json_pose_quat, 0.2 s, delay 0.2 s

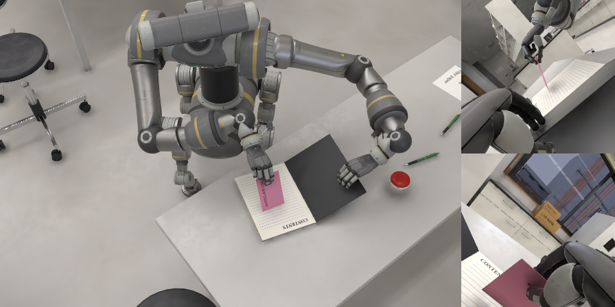R 635 257 120, 37 20 -91, 79 44 42, 0, tips 13 33 103, 19 44 105, 5 45 104, -9 35 48, -18 35 44. L 566 498 73, 18 -31 -93, -47 80 -36, 24, tips 13 -21 105, 18 -58 105, 4 -58 105, -11 -59 102, -23 -60 92. Camera 1527 326 1405, -60 -12 -79, -15 99 -4
{"right": {"position": [0.635, 0.257, 0.120], "rotation": [0.109, 0.494, 0.843, 0.185], "gripper": 0.000, "thumb": [0.013, 0.033, 0.103], "index": [0.019, 0.044, 0.105], "middle": [0.005, 0.045, 0.104], "ring": [-0.009, 0.035, 0.048], "little": [-0.018, 0.035, 0.044]}, "left": {"position": [0.566, 0.498, 0.073], "rotation": [0.048, -0.259, 0.949, -0.175], "gripper": 0.024, "thumb": [0.013, -0.021, 0.105], "index": [0.018, -0.058, 0.105], "middle": [0.004, -0.058, 0.105], "ring": [-0.011, -0.059, 0.102], "little": [-0.023, -0.060, 0.092]}}

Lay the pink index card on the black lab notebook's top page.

{"right": {"position": [0.632, 0.258, 0.104], "rotation": [0.111, 0.499, 0.839, 0.188], "thumb": [0.013, 0.035, 0.103], "index": [0.019, 0.043, 0.104], "middle": [0.005, 0.043, 0.103], "little": [-0.018, 0.035, 0.043]}, "left": {"position": [0.567, 0.498, 0.073], "thumb": [0.013, -0.020, 0.104]}}
